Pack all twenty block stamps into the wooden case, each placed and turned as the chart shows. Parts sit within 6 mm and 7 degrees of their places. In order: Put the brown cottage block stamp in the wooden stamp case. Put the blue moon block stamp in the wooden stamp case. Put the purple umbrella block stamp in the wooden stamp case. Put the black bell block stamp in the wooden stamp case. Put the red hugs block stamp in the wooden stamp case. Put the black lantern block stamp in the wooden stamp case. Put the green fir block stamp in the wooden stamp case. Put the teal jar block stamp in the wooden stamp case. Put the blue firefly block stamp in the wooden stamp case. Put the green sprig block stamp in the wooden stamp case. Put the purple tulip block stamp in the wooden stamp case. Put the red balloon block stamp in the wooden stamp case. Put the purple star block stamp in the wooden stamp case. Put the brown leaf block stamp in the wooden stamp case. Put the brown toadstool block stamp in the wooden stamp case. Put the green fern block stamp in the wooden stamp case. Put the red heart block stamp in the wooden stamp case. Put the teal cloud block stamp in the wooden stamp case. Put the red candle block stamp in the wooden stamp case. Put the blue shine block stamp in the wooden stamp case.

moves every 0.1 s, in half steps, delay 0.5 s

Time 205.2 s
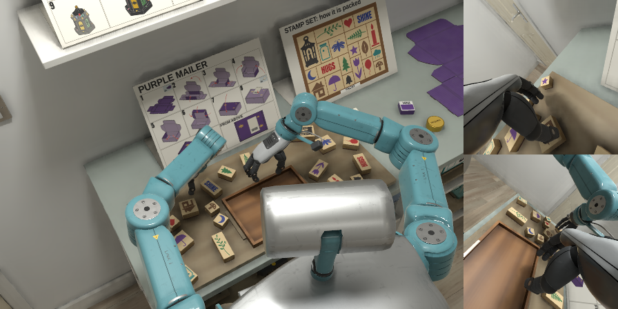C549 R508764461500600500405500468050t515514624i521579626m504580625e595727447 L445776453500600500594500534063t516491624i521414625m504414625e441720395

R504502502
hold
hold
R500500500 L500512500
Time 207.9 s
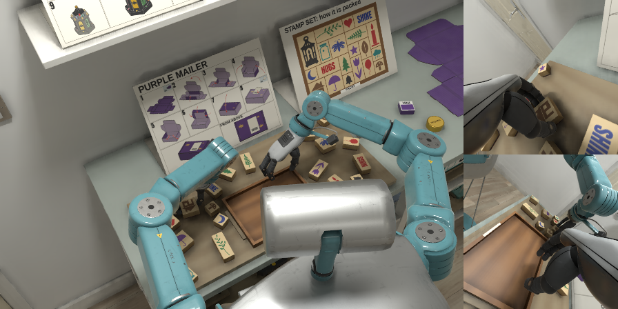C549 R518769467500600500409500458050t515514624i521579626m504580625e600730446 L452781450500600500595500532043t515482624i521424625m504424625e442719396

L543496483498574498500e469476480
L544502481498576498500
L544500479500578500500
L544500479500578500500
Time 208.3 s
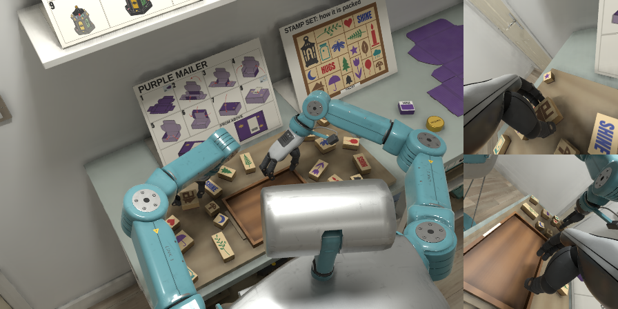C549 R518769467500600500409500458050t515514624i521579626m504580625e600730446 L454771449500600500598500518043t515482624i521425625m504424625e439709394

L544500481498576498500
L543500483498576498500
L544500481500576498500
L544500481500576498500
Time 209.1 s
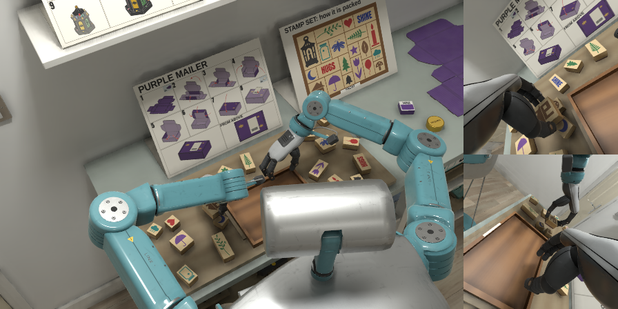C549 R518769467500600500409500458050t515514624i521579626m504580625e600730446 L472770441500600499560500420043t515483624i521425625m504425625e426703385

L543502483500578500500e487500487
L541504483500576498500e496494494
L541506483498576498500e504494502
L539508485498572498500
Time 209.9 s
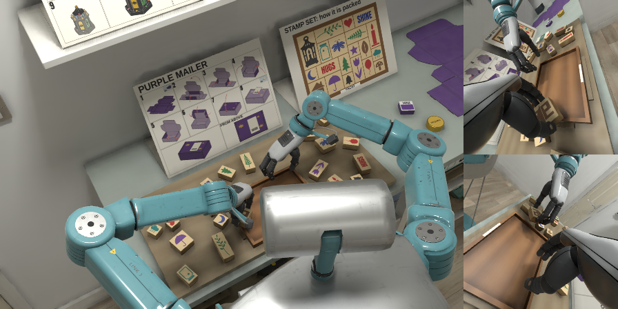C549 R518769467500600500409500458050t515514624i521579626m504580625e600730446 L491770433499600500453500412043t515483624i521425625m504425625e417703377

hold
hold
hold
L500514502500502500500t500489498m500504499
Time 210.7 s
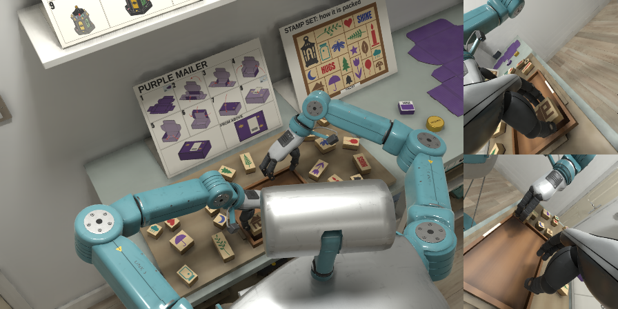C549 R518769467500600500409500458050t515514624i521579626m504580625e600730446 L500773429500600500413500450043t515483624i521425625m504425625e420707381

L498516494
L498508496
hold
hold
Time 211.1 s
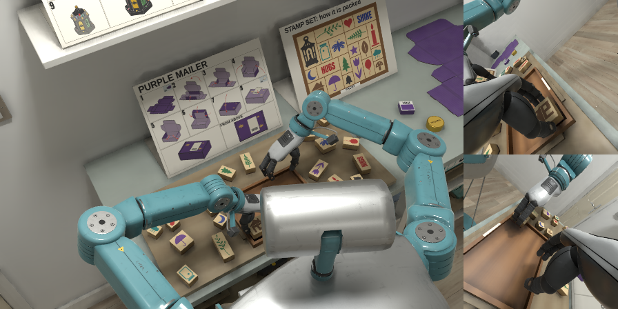C549 R518769467500600500409500458050t515514624i521579626m504580625e600730446 L500778429500600500413499452043t515483624i521425625m504425625e420710381

hold
Lt500495500i500504500m500502500
L498498500t500501500i500501500m500501500
Li500499500m500499500
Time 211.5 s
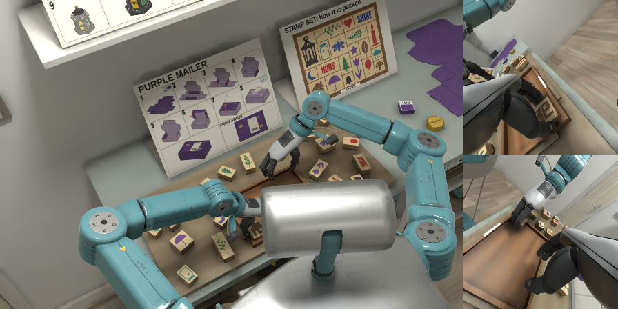C549 R518769467500600500409500458050t515514624i521579626m504580625e600730446 L500781428500600500412499452043t515482624i521425625m504425625e421711382

Lt500502500i500499500m500498500
Lt500502500i500498500m500498500
L500496500t500503500i500497500m500497500
L500484500t500508500i500491500m500492500
L496470500500500498500t500509500i500491500m500491500
L482460497500496498500t500507500
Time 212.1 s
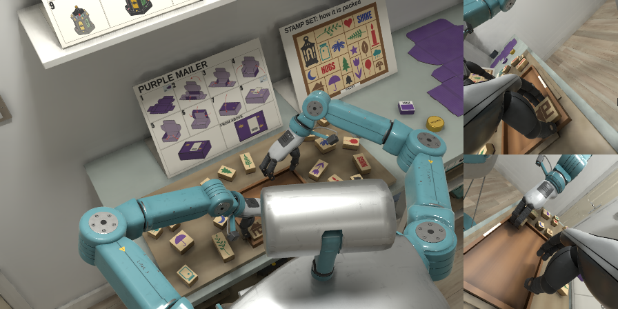C549 R518769467500600500409500458050t515514624i521579626m504580625e600730446 L500781428499600500413499452046t515484624i521423625m504423625e420711382

R496500498 L460456495500494500500
R483502489500494500500 L435470491500490500500e460482451
R466506477500488500500 L417488488500486500500e449492436
R445510462500480500500 L403500486500484500500e449504430
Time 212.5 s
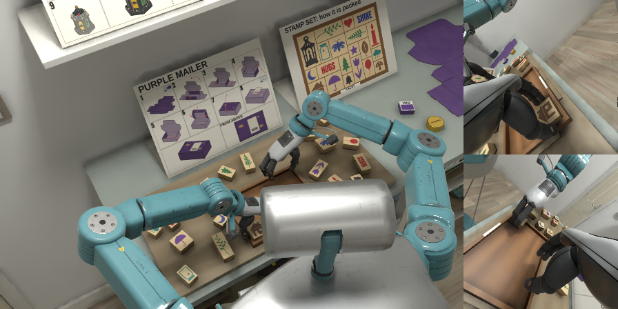C549 R518769467500600500409500458050t515514624i521579626m504580625e600730446 L499779428499600500413499452057t515489624i521417625m504417626e420710381

R430512450500474500500 L397502486500484500500e452508424
R418512444500472500500 L397502486500484500500
R412510441500470500500 L399502486498484500500
R412508439500468500500 L403508486498486500500
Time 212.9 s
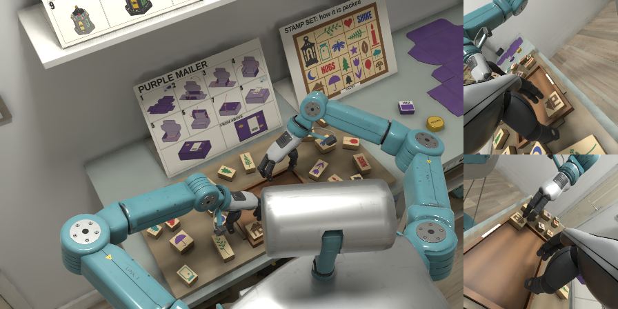C549 R516769465500600500411500455050t515514624i521579626m504580625e599730446 L489772427500600500415500447066t515494624i521413625m504413625e414706375

R414504439500468500500e404496491 L411512489500486502500
R418506444502472500500e409494485 L431518491500488502500
R426512448502474502500e413498479 L450518492500492500500
R441518459500478502500e429504478 L472512496500496500500
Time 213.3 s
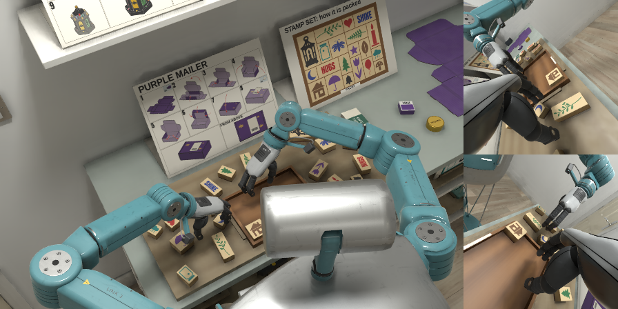C549 R501772455500600500420500439050t515514624i521579626m504580625e586731448 L468772424500600500422501437066t515494624i521413625m504413625e404708359

R458518471500484500500
R479512484
R492504495
hold
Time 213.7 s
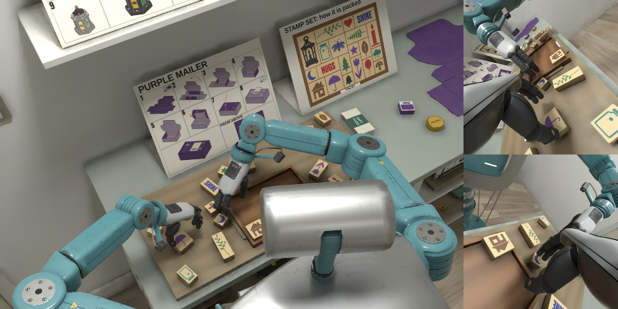C549 R483773443500600500436501423050t515514624i521579626m504580625e565731446 L451775422500600500429500430066t515494624i521413625m504413625e399711346

hold
R500514500t500503500i500497500m500497500
R502526500500500502500t500505500i500495500m500495500
R502532500t500505500i500495500m500495500
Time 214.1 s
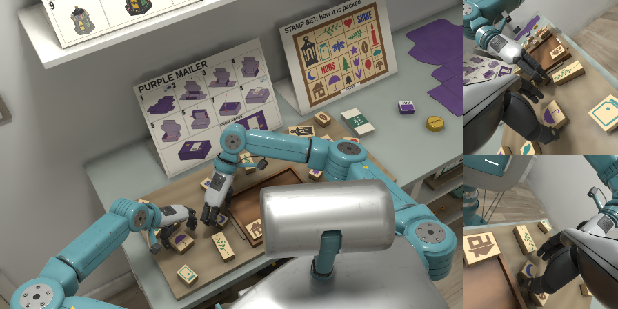C549 R475776437500600500443501418050t515514624i521579626m504580625e554732442 L448776422500600500429500429066t515494624i521413625m504413625e398713344

R500528500t500505500i500495500m500495500
R500518500t500504500i500494500m500495500
Rt500504500i500494500m500495500
Rt500504500i500494500m500495500
Rt500504500i500494500m500495500
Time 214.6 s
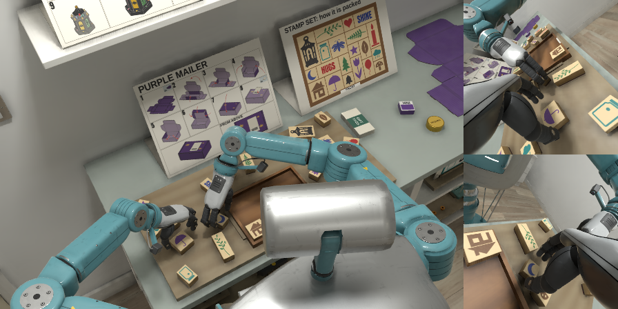C549 R475779437500600500443500418046t515516624i521577626m504577625e554734442 L449776422500600500429500429066t515494624i521413625m504413625e398712344

Rt500504500i500494500m500495500
Rt499500500i500499500m500495500
R500500500t500504499i500497499m500500499
Rt500509498i500495498m500500499
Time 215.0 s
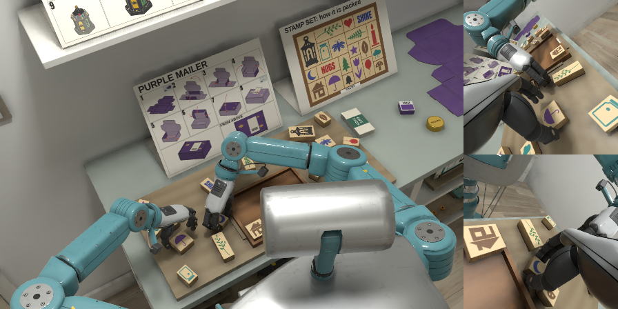C549 R475783437499600500443500418034t515522624i521570626m504571625e554736441 L449776422500600500429500429066t515494624i521413625m504413625e398712344

Rt501513497i500493498m500499499
R500496500m500497499
R500480500i499492498m500496499
R500460500
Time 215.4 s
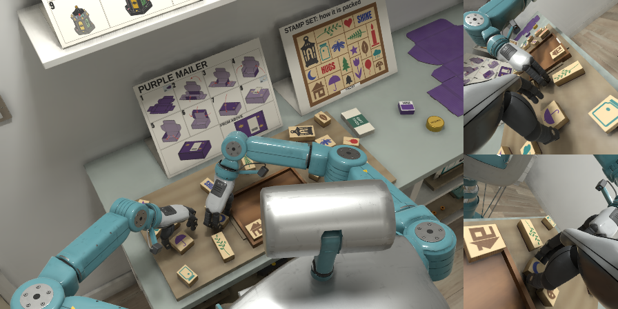C549 R475783437499600500443500418029t515522625i521566626m504566626e554736441 L449776422500600500429500429066t515494624i521413625m504413625e398712344

R502448500500506500500
R504448500498516500500
R510462503498538500500e543480519
R514480503500556500500
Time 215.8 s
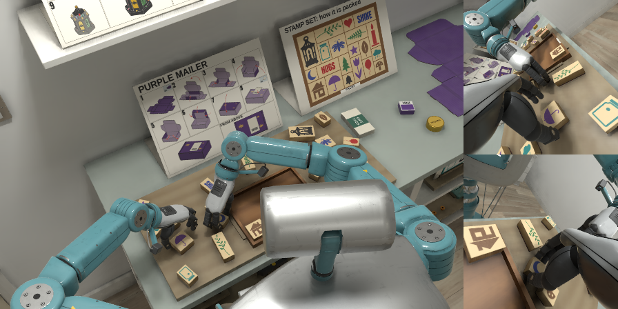C549 R475782437499600500443500418027t515525624i521566626m504567625e554736441 L449776422500600500429500429066t515494624i521413625m504413625e398712344

R520490504500568500500
R520496504498572500500
R520498504498574500500
R520500504500576500500
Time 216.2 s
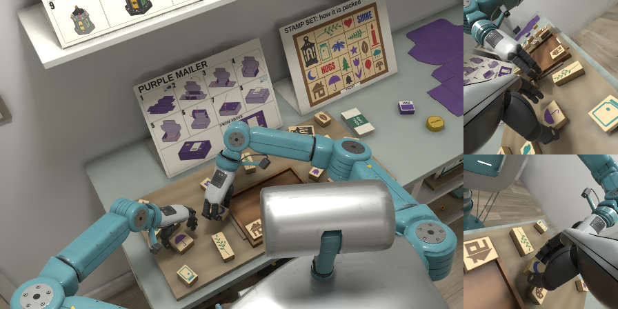C549 R476772438499600500436500423027t515524624i521566626m504567625e556732443 L449776422500600500429500429066t515494624i521413625m504413625e398712344

R520500504500576500500
R520500504498574502500
R520502504498574502500
R518504503498576500500
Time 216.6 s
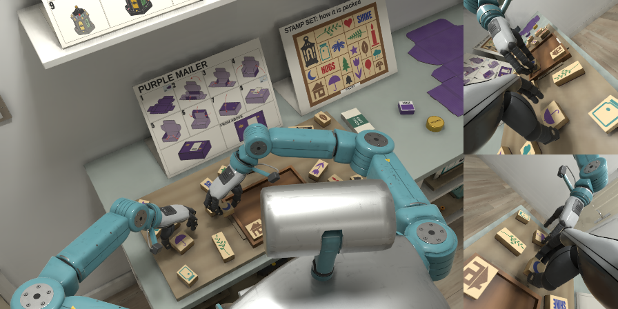C549 R480770438500600500407500462027t515524624i521566625m504567625e570730447 L449776422500600500429500429066t515494624i521413625m504413625e398712344

R518506505500576500500e486498499
R518508503500576500500e476500498
R518506503500570500500e470504498
R516508503500564500500e466508495
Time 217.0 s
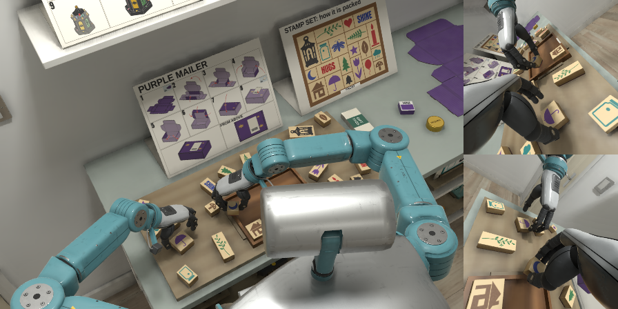C549 R484770439500600500401500516027t515524624i521566625m504567625e579727448 L449776422500600500429500429066t515494624i521413625m504413625e398712344

R514510503500552498500
R510510501500538498500
R504506500500520500500
R500502500
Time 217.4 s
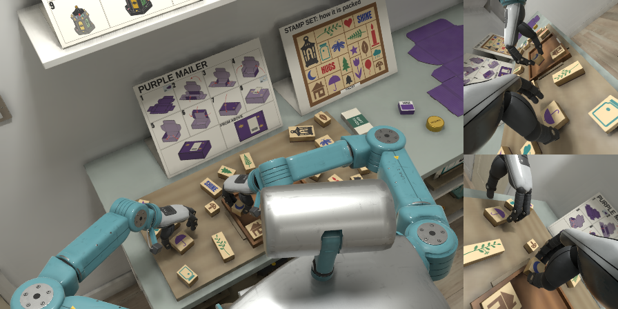C549 R488771440499600500424499565027t515524624i521566625m504567625e577728448 L449776422500600500429500429066t515494624i521413625m504413625e398712344

hold
R500500500
R500504500 L500502500t500496500i500503500m500503500
R500516502500502498500 L500514500t500494500i500505500m500505500
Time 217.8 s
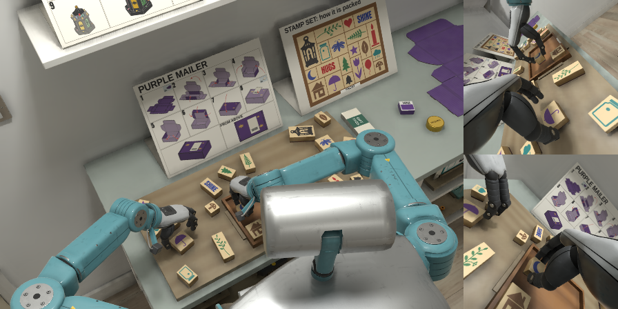C549 R490773440500600500450500587027t515524624i521566625m504567625e571729447 L449776422500600500429500429066t515494624i521413625m504413625e398712344

R500530504 L500526500t500494500i500505500m500505500
R500534502500502500500 L500532500t500495500i500505500m500505500
R500532500 L500528500t500496500i500505500m500505500
R498522498 L500518500t500496500i500505500m500505500
R496516498 Lt500496500i500505500m500505500
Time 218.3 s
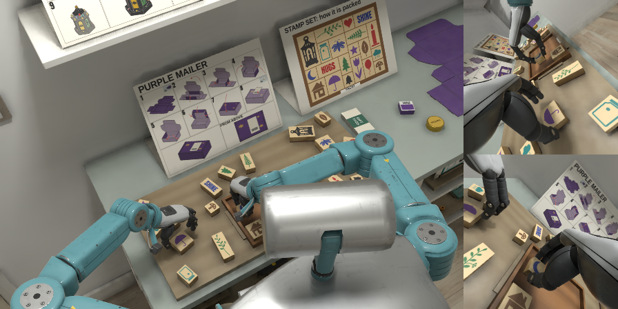C549 R490774441500600500451499587027t515524624i521566625m504567625e571730447 L449776422500600500429500429063t515492624i521414625m504414626e398712344

Lt500496500i500505500m500505500
Lt500496500i500505500m500505500
Lt500499500i500501500m500501500
Lt500495499i500502499m500501499
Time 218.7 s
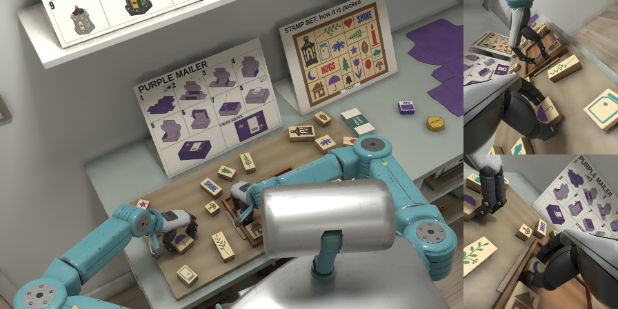C549 R490780441500600500452500588027t515524624i521566625m504567625e571734446 L449782422500600500429500429051t515486624i521420625m504420626e398715345

Rt501508498i500494498m500498499 Lt500491499i500504499m500502499
R500500500498500500500t500503500i500498500m500499500 Lt501489499i500506499m500503499
Rt500499500i500501500m500501500
R500500500498500498500t500499500i500501500m500501500 Lt501489498i499507499m500505499
R500500502494500496500t500498500i500502500m500502500
R495494512464498479500t500498500i500502500m500503500
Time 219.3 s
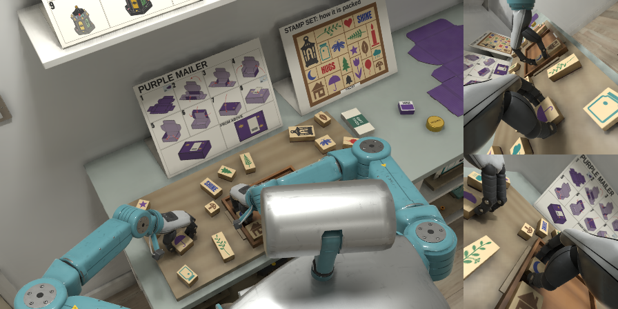C549 R490782441500600500452500588027t515524624i521566625m504567625e571735446 L449783422500600500429500429044t515484624i521424625m504424625e398715345

R493488515435496463500t500495500i500507500m500506500
R496484502450496474500e472478500
R505492482486498495500t500498500e498488502 Le500492502
R514498475
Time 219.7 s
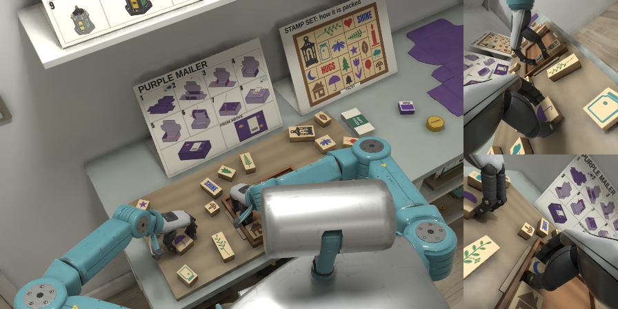C549 R490782441501600499452502588030t515523624i521567626m504568625e570735446 L449783422500600500429500429043t515482624i521425625m504424625e398715345

R516500475t500501500 L500500500500500502500
R510500481
R505500488
R500500500
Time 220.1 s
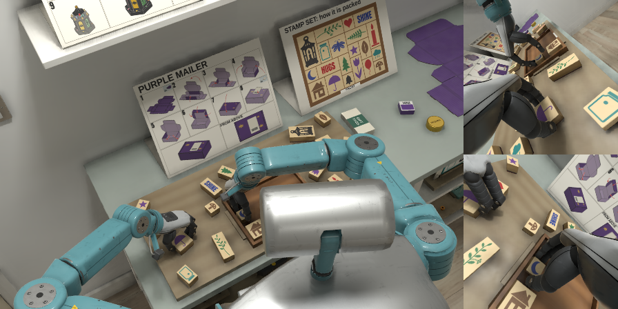C549 R490779441518593468454537581040t515518624i521574626m504574625e566731446 L448783422500600500429500429043t516482624i521425625m504425625e398715345

R495498508502502500500
R495484508512502507500 L500500500t499490499
R500470504525504512500 L500498500
R519466508533514515500 L500482500
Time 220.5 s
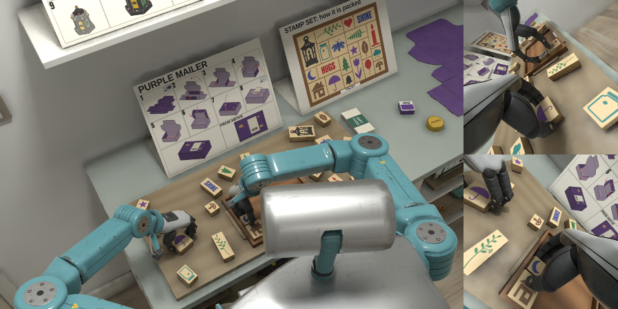C549 R492779436517594470453534581040t515519624i521574626m504574625e568731446 L449783422499600500429500429043t516482624i521425625m504425625e399714345

R543470513533526513500 L502462500
R572480524527542510500e545490510 L512446503
R594492533523556510500e555474510 L524442506500502500500
R607500540514566505500e560450509 L553458514500506500500
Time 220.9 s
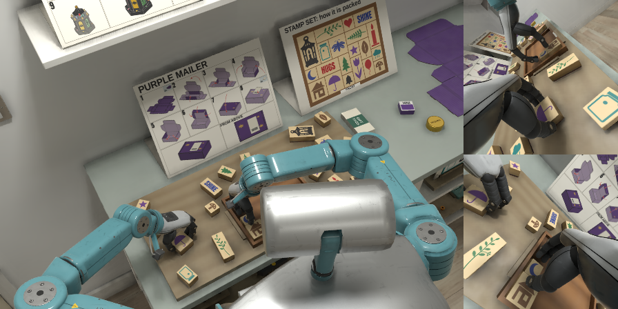C549 R492777437514596475453528584040t515519624i521574626m504574625e568731446 L448783422499600500429500429043t515483624i521425625m504425625e399714345

R615500545506570500500e560432505 L585478521500510500500
R617502545500572498500e560426501 L604492526500514500500
R619502547498572498500e563426495 L612498527500514500500
R617500547498572498500e563426489 L612498527500514498500
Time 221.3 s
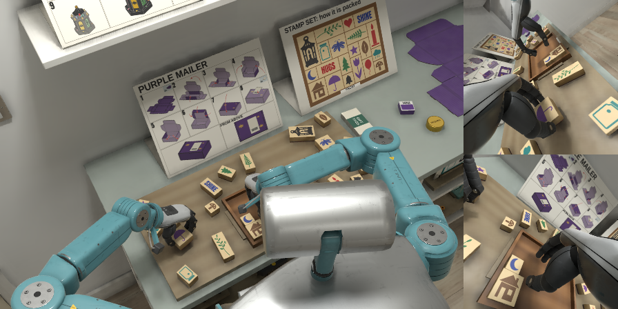C549 R502772442502600496473505596040t515519624i521574626m504574625e574728448 L450774422499600500429500429043t514483624i521425625m504425625e398712345

R617498547498572498500e562438483 L612500527500514498500t501489498i500507499
R617498545498572498500e568470481 L612500529500514500500
R617500545500572498500e572498481 L614502527500514500500
R613508545500568498500e568512481 L608506526500512500500
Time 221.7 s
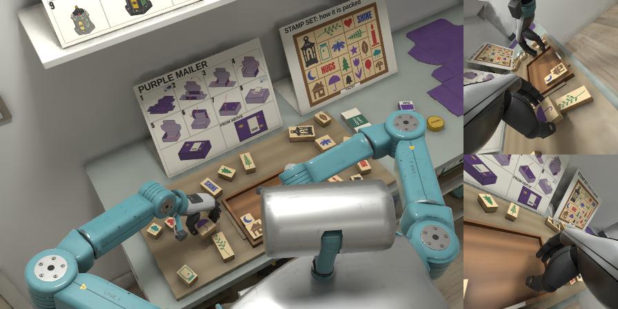C549 R526772451499600500523500597040t515519624i521574626m504574625e587716449 L468770426499600500424499435043t514483624i521425625m504425625e403707356

R601512540500562498500 L598510524502512498500
R580516530500550498500 L577514518502510498500
R558520523500536498500 L555516512e546508534
R533514513500520500500 L529510508500502500500
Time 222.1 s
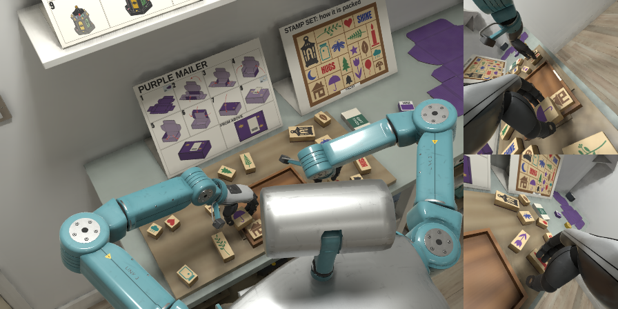C549 R551772460499600500568500573040t515519624i521574626m504574625e601705446 L492770432499600499418499443043t515483624i521425625m504425625e415705375

hold
R500500500 L500500500
hold
hold
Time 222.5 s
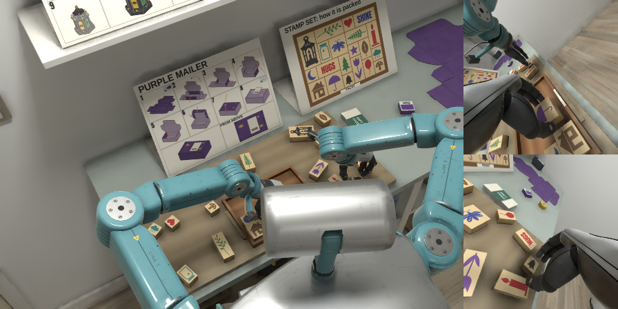C549 R570775468500600500592500539040t515519624i521574626m504574625e614708442 L511772436500600499414499450043t515483624i521425625m504425625e429706388

hold
R500512500 L502514502
R500526502 L502530504
R500534502 L502536502t502489499
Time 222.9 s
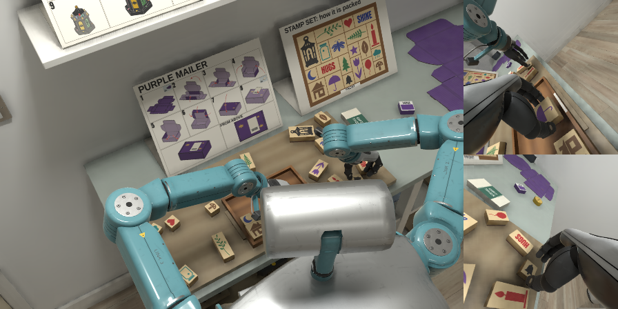C549 R573776469500600500594500534040t515519624i521574626m504574625e616709441 L514773437500600499413499450043t515483624i521425625m504425625e433707391

R500530502 L502530500
R500518500 L502522498
L502516496
hold
L500502498
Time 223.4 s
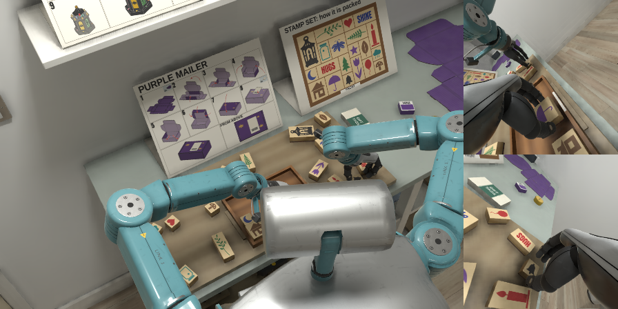C549 R573779469500600500594500534040t515519624i521574626m504574625e615710441 L514776437500600499413499450043t515483624i521425625m504425625e433709391

hold
hold
Rt500505500i500494500m500495500 Lt500494500i500503500m500502500
L500500500500500502500t501500500i500501500m500501500
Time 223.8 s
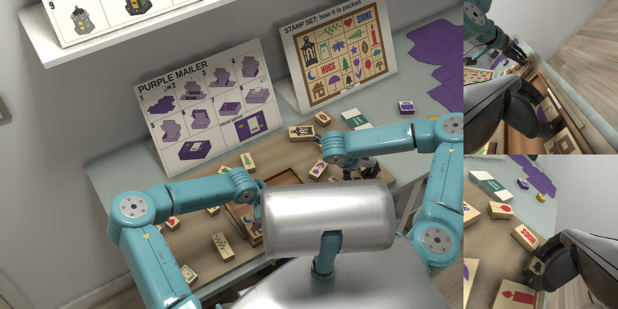C549 R573783469500600500594500534040t515519624i521574626m504574625e615712442 L514781437500600499413500450043t516483624i521425625m504425625e434712392

Ri500494500m500495500 Lt500501500i500499500m500499500
Rt500504500i500494500m500495500 L500500502498500506500t500502500i500498500m500498500
Rt500504500i500494500m500495500 L504494504486500525500t500502500i500497500m500497500
Rt500499500i500499500m500495500 L508486505477502542500t500503500i500497500m500497500e584460535
R502500500t500504499i500497499m500500499 L498486496482502531500t500507500i500492500m500492500e553464518
Rt501509498i500495498m500500499 L479492486495500510500t500508500i500491500m500491500
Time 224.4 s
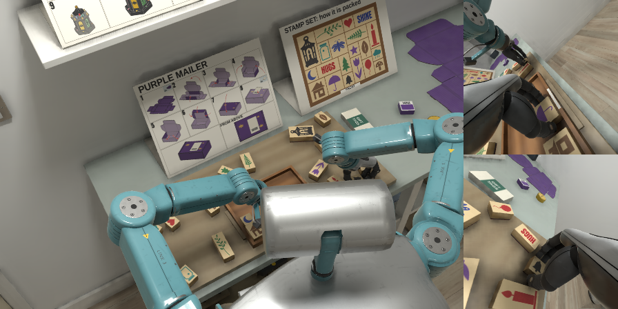C549 R573783469500600500594500534033t515523624i521570626m504571625e615712442 L514781437499600500413499450044t515484625i521425625m504425626e434711392

Rt501513497i500493498m500500499 L467498481
R498496500m500498499 L473500484
R502480500i500492498m500497499 L485500489500500498500
R500460498500498500500 L490500493
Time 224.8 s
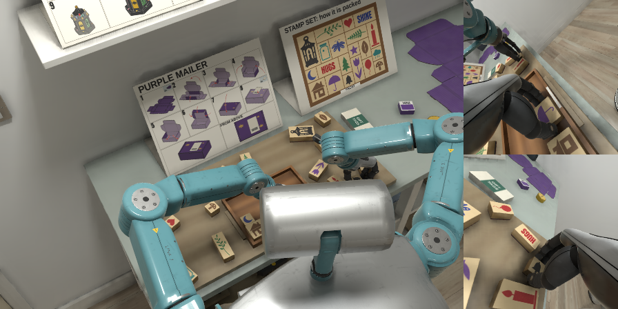C549 R573783469500600500594500534028t515523625i521566626m504567626e615712442 L514780437483598491415481452049t516486625i521422625m504422626e443707396

R490446495500492498500e502472496 L500500500
R481446490500484498500e498470498 L508498505
R462460477498464500500e488476501 L510484505505500492500
R441478465498444500500e486484505 L502470502509500483500
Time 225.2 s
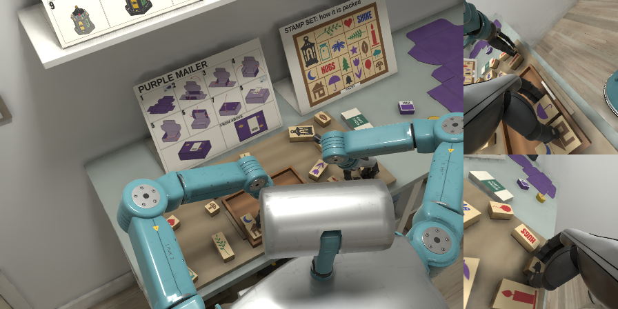C549 R573782469500600500594500534027t515525624i521566626m504568625e615712442 L509779434479597489416476452065t515494625i521413625m504413626e440704394

R427490458500432500500e475486508 L483466489512506477500
R423498456500428500500e471492510 L464472471510514479500
R421500456500426500500e471490510 L445484456507524483500
R421500454500426502500e471488508 L430494442505532484500
